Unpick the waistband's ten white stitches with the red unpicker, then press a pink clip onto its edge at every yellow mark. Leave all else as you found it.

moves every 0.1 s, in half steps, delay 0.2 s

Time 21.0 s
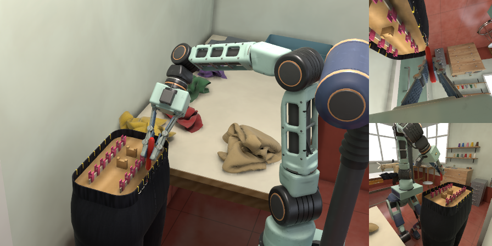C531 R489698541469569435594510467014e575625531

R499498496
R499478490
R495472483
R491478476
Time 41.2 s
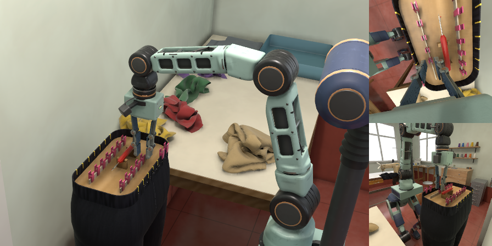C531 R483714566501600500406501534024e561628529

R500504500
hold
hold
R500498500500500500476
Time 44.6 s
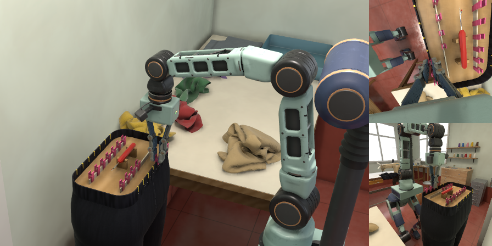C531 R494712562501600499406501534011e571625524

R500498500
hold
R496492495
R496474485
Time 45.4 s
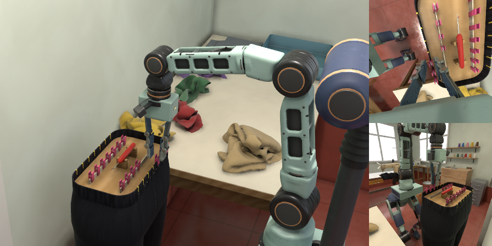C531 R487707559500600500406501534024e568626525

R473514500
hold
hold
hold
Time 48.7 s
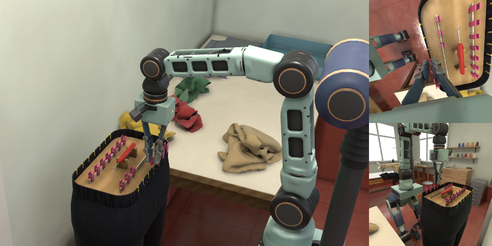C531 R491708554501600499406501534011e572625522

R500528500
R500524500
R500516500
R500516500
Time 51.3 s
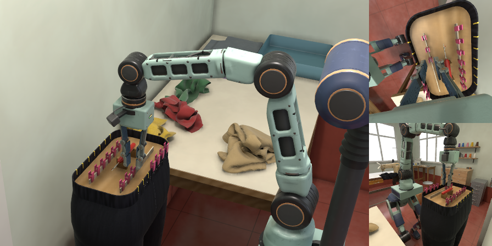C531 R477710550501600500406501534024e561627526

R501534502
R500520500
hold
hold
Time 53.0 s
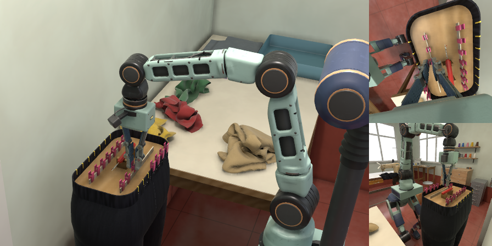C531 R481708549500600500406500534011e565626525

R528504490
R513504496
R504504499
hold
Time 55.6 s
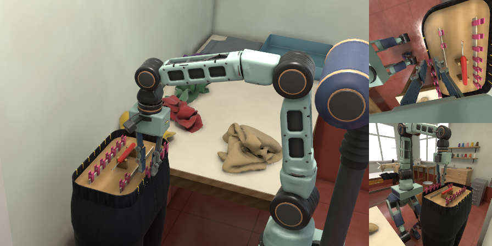C531 R488710545501600499406501534024e571625522

R440486480
R428506488
R449518496
R473514500
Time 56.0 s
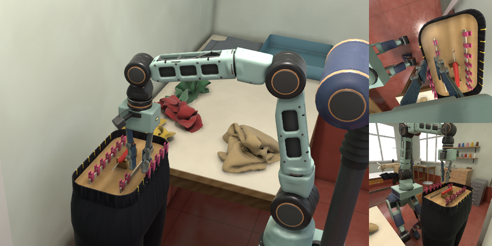C531 R476708542502600500406502534024e563627525

R490506501
hold
hold
R502520499
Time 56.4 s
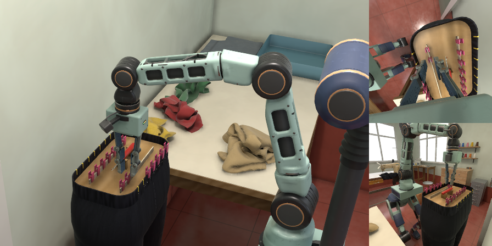C531 R474710542501600500406501534024e559628526

R500536500
R500530500
R500512500
hold
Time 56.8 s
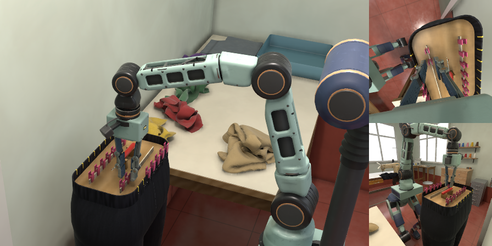C531 R474715542501600500406501534024e558628526

R500502500
R500500500500500500476
hold
hold
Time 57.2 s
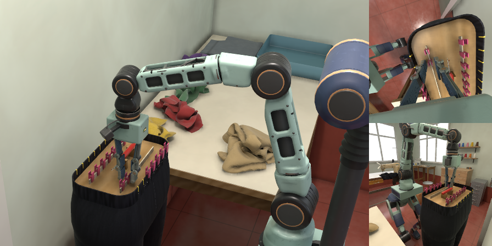C531 R474716542501600500406501534024e558628526

hold
hold
hold
R500498500
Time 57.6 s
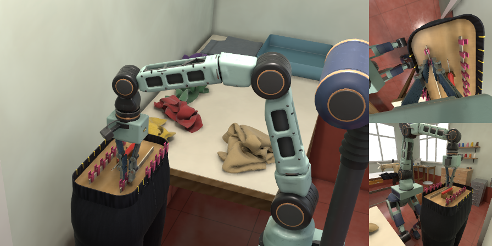C531 R474715542501600500406501534011e558628526

R500482500
R504464499
R521460494
R540468486
R547484482
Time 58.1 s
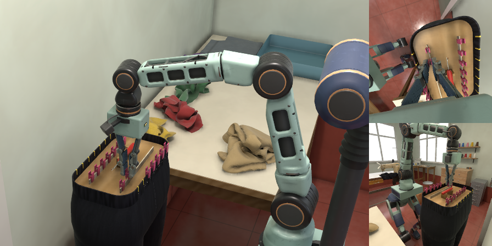C531 R476709542501600500406501534011e561627525

R543496483
R528504490
R513504496
hold
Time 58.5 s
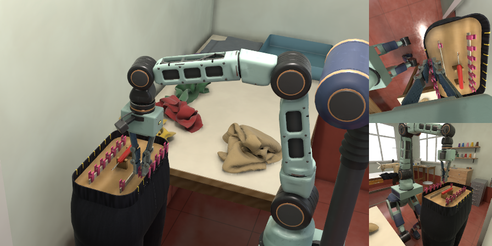C531 R484707538501600500406501534011e570625521

R500502500
hold
hold
R500512500
R500526500
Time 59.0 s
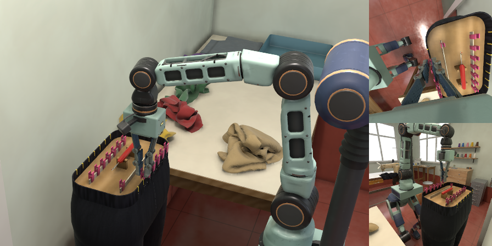C531 R485708538501600500406501534011e570625521

R500528500
R500522500
R500518500
R500516500
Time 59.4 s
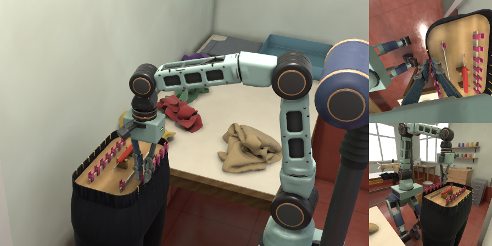C531 R485712538500600500406501534011e569625521

R500508500
R500498500
R500496500
hold
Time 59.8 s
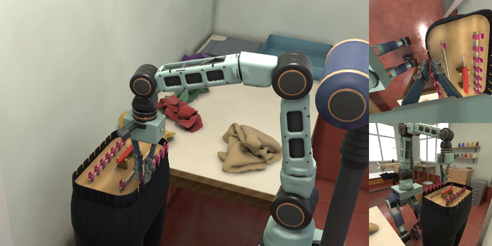C531 R485712538501600499406501534011e569625521

hold
R500494500501498502513
hold
R500496500500500500500
hold
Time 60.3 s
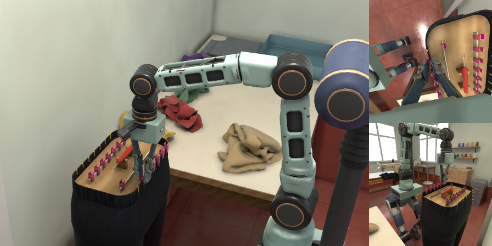C531 R485711538500600500406500533023e570625521

R500502500
hold
R498490494
R496474487
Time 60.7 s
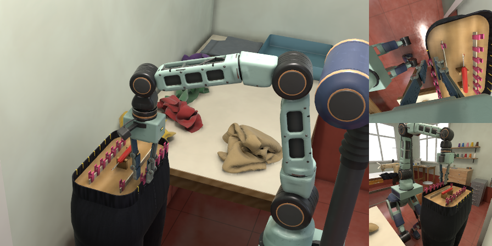C531 R485712538501600500406501534024e570625521

R474472481
R439486482
R428506488
R446518495
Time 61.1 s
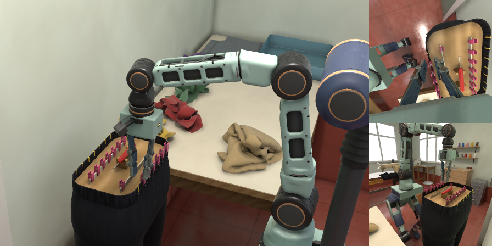C531 R479707535501600500406501533024e565626522

R473514500
hold
hold
hold
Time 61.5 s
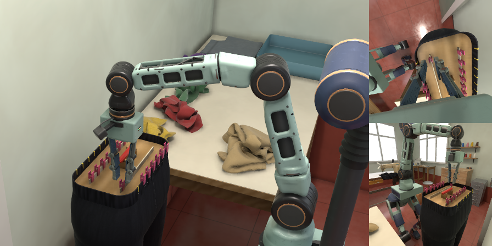C531 R471710534501600500406501533024e557628525

R500520500
R500538500
R500532500
R500512500
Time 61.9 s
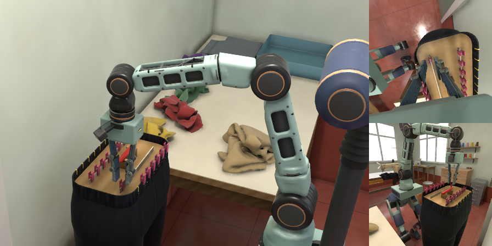C531 R471715534501600500406501534024e557629525

R500504500
R500502500
hold
R500498500500500500476
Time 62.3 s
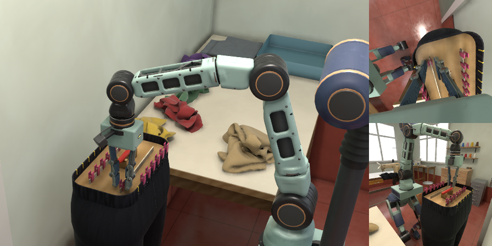C531 R471716534501600500406501534024e557629525

hold
R500500500
hold
R500498500
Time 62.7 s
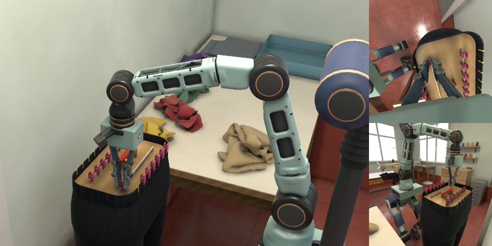C531 R471715534501600500406501534011e557629525

R500482500
R504464499
R522460491
R540468486
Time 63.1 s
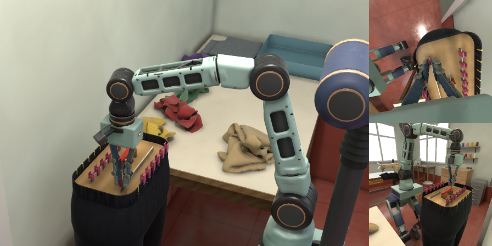C531 R472711534501600500406501534011e558628524

R547482484
R544496485
R528504490
R513504494
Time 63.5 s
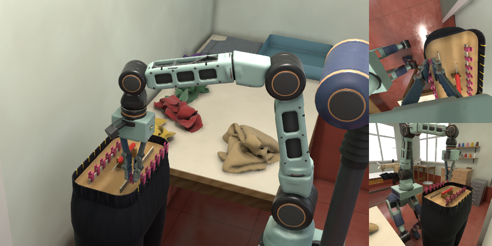C531 R480707531500600500406500534011e567626521

hold
hold
R500500500
hold
R500502500
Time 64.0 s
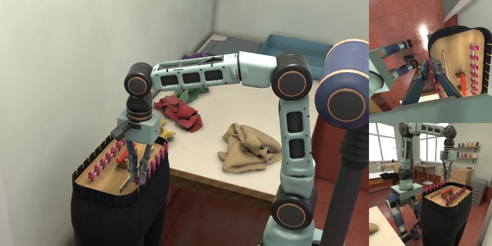C531 R482708530501600500406501534011e568625520

R500512500
R500524500
R500528500
R500524500
R500518500
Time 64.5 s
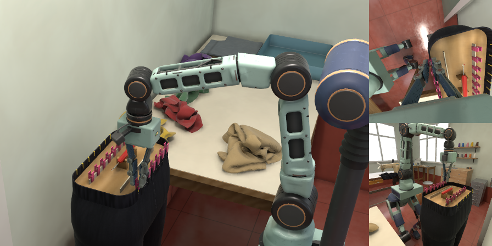C531 R482712530501600500406501534011e568626521

R500516500
R500508500
R500498500
R500496500
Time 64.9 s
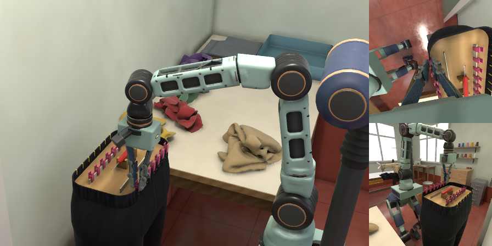C531 R482712530501600500406501534011e568626521

hold
hold
R500494500500500500513
hold
hold
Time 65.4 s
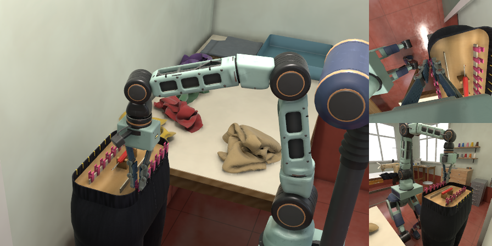C531 R482712530501600500406501534016e568626521

R500502500
R500492500
R500474500
R479472508
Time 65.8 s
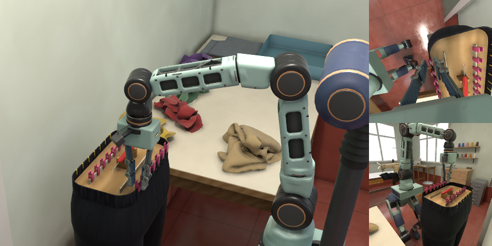C531 R482711530501600500406501534024e568626521

R443486521
R413500531
R406504536
R408502535e413538536
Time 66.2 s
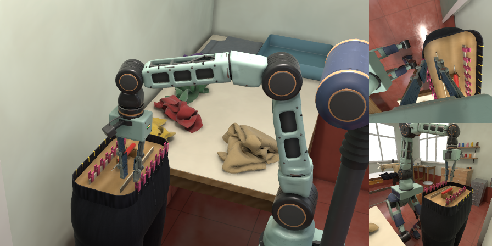C531 R471707534501600500406501534024e558628524

R408502533e414544535
R421506529
R447514519
R476514509
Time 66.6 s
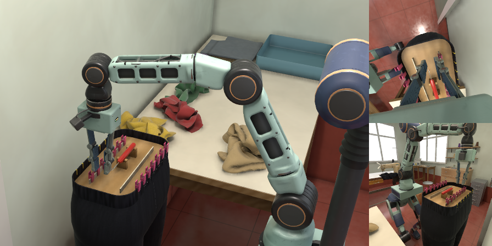C531 R451709542502600500406502534024e539638531

hold
hold
R500500500
hold
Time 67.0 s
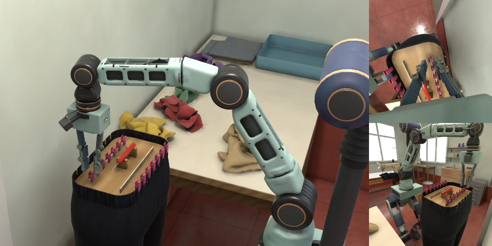C531 R449710542501600500406501533024e536640532

R500510500
R499528498
R499532498
R499522498
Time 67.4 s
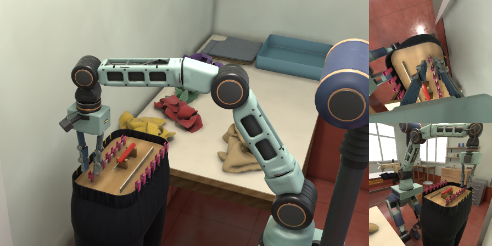C531 R449713542501600500406501534024e536640532

R500508500
hold
hold
R500500500500500500476
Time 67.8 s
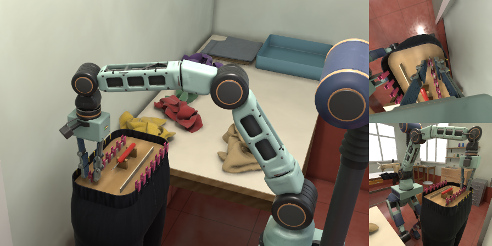C531 R449716542501600500406501534024e536640532

hold
hold
hold
hold
hold
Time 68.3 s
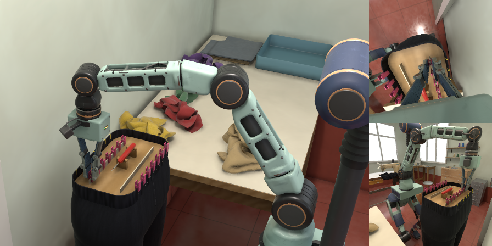C531 R449716542501600500406501534011e536640532

R500490500
R500472500
R488462503
R470462511
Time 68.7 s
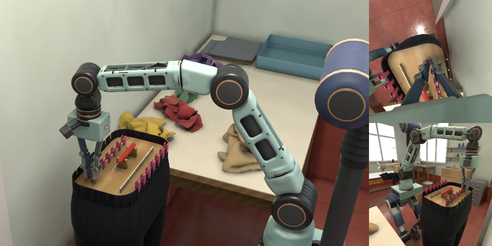C531 R449713542501600500406501534011e536640532

R455476517
R454490520
R465502514
R479506508
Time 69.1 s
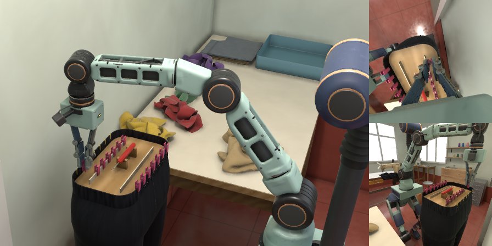C531 R442707545501600500406501534011e527647533

R491504505
hold
hold
hold
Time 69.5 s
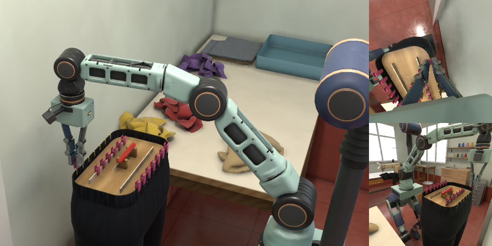C531 R438708546501600500406501533011e524650534

R499512498
R499524498
R498528501
R500524500
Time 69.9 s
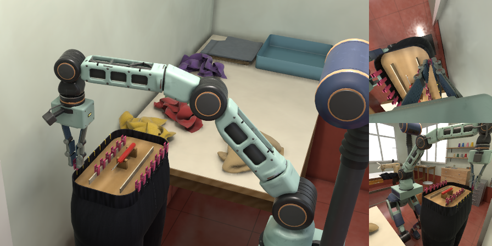C531 R438711546501600500406501533011e524649534

R500518500
R500516500
R500506500
R500496500
